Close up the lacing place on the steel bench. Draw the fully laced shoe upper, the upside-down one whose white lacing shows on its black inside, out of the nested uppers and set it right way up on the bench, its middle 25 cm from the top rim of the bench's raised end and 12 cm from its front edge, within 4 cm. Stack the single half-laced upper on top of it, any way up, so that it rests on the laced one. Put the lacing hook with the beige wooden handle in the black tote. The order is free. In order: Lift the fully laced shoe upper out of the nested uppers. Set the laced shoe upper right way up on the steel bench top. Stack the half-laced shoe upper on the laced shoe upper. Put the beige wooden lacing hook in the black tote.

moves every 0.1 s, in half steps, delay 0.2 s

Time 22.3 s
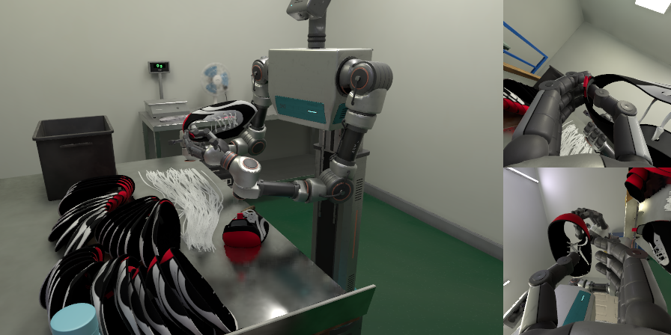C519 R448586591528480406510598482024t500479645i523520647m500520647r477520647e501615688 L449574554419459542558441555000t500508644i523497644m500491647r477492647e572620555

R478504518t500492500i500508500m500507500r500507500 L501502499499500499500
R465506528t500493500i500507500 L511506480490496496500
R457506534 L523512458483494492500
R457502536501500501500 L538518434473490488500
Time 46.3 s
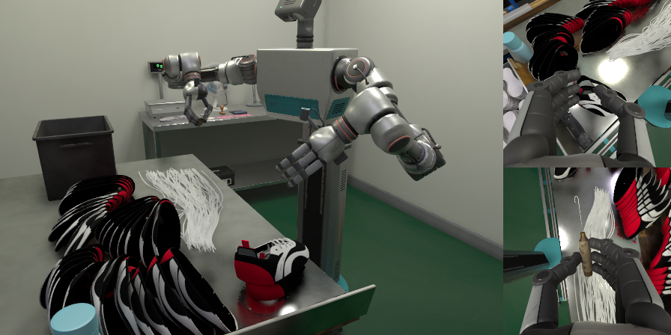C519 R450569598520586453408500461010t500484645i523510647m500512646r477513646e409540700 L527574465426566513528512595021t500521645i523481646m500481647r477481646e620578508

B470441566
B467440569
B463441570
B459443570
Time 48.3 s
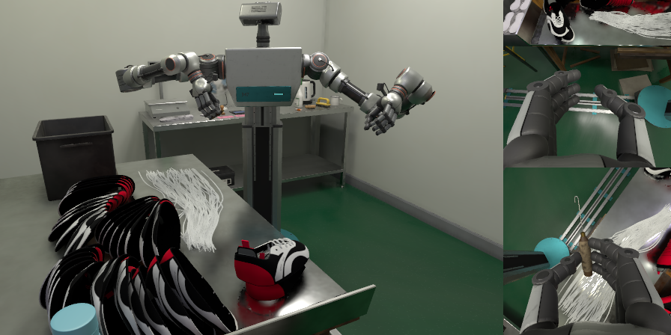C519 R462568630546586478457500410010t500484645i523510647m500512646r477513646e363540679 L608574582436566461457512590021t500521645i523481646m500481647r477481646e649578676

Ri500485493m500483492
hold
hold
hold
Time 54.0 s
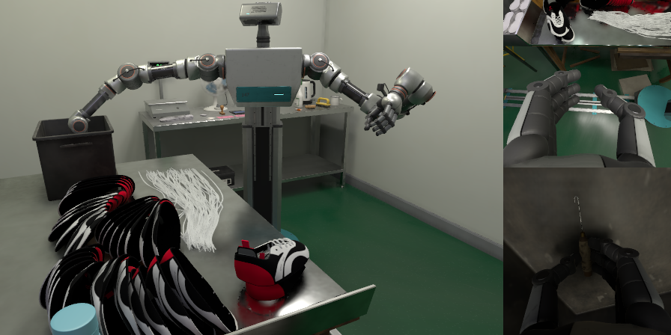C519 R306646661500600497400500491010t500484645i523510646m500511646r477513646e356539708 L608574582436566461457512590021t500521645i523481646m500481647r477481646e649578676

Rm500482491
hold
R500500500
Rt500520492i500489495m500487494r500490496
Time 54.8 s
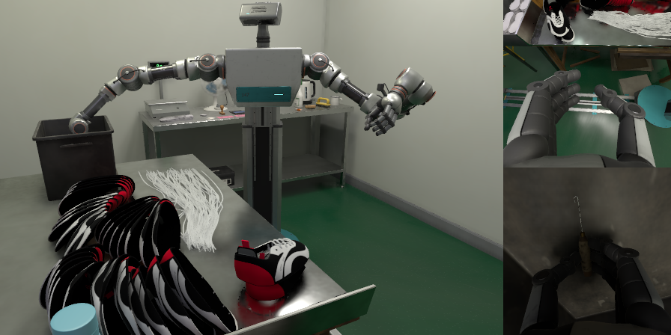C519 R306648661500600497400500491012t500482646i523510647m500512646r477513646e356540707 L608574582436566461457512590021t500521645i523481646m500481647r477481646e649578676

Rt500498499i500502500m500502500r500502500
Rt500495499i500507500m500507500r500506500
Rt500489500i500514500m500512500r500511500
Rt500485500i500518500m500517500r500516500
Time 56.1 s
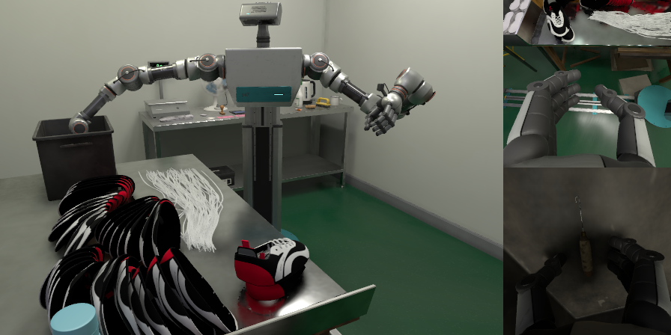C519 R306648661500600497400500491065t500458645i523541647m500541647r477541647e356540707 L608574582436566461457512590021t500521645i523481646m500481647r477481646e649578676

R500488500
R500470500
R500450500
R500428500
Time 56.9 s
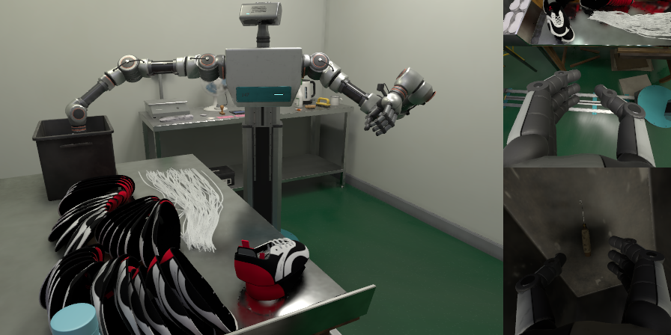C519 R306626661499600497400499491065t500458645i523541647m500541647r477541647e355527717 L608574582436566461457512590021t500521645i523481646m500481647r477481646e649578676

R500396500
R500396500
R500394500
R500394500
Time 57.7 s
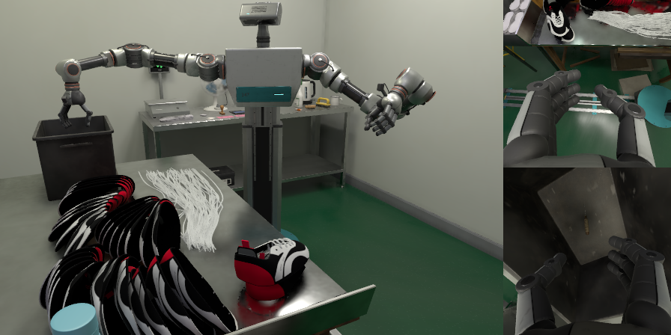C519 R306579661500600497400499492065t500458645i523541647m500541647r477541647e358514728 L608574582436566461457512590021t500521645i523481646m500481647r477481646e649578676

R500450500
R500474500
hold
hold
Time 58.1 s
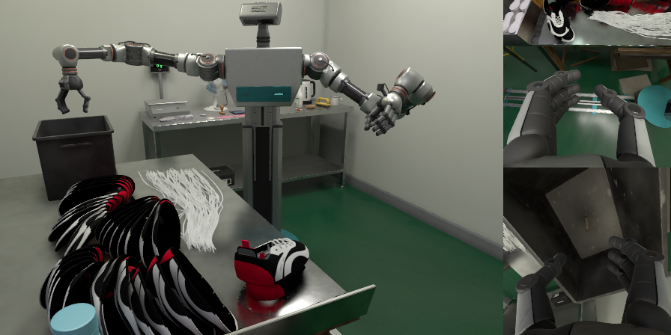C519 R306568661500600497400500492065t500458645i523541647m500541647r477541647e358513728 L608574582436566461457512590021t500521645i523481646m500481647r477481646e649578676

hold
hold
hold
hold
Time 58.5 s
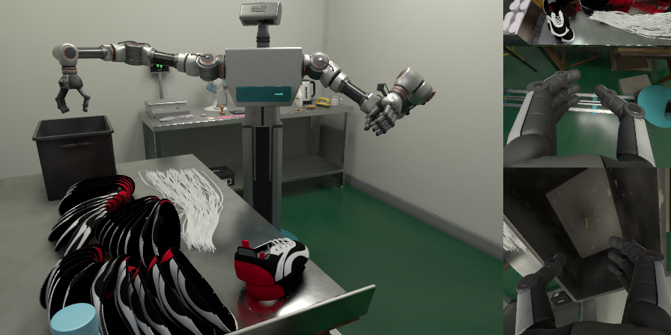C519 R306568661500600497400500492065t500458645i523541647m500541647r477541647e358513728 L608574582436566461457512590021t500521645i523481646m500481647r477481646e649578676

hold
hold
hold
hold
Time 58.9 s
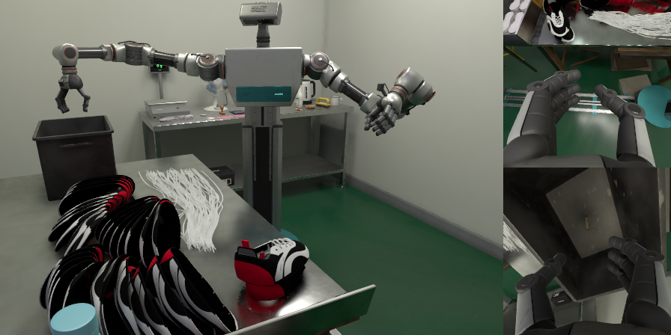C519 R306568661500600497400500492065t500458645i523541647m500541647r477541647e358513728 L608574582436566461457512590021t500521645i523481646m500481647r477481646e649578676

done
